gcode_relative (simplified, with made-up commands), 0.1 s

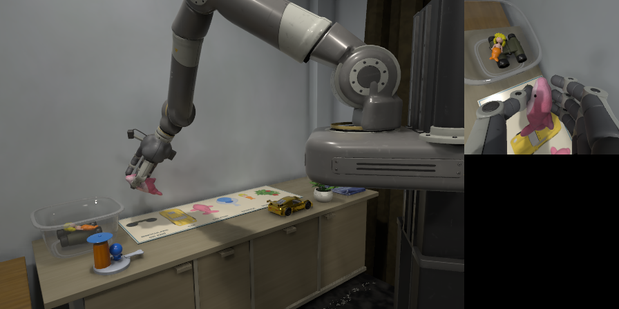R 745 -188 168, 62 0 -79, 37 -88 29, 33, tips 0 -29 176, 30 26 178, 0 27 178, -30 27 178. Base. Camera 118 734 421, 29 -94 -17, -96 -29 -4

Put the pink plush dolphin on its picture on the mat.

G91 G1 X-6.2 Y-10.1 Z-2.5 A-0.7 B0.5 C-3.9 S29.3
